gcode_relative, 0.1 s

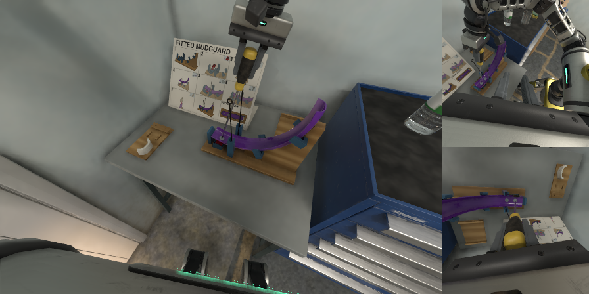R 509 17 1080, 5 21 -98, -1 98 21, 29. L 342 144 1260, 5 -78 -63, -99 -11 6, 25. Base. Head 9 51. Camera 114 12 1264, 62 10 -78, 16 -99 0

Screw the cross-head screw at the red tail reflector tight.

T1 G91 G1 X0.3 Y-1.0 Z-0.1 A0.4 B2.6 C-12.4 S19.3
